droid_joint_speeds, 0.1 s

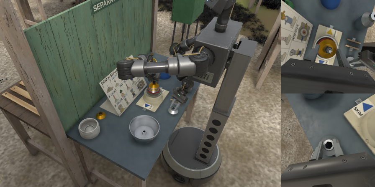R joints 52 -6 -126 108 -20 -63 -86, 200 138 50, 19 54 -82, 94 -33 0, 31. L joints 83 32 -109 123 -48 -17 -93, 402 91 187, 3 -42 -91, -100 -9 1, 56. Torso joints 839. Base. Camera -134 1179 1194, 37 -62 -69, -86 -52 0

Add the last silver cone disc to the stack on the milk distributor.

[0.10, 0.18, 0.90, 0.34, -1.58, 0.09, 0.83, 1.00, 0.09, 0.58, 0.02, 0.14, -0.02, 0.16, -0.18, 0.49, 0.000, 0.000, 0.000, 0.00]
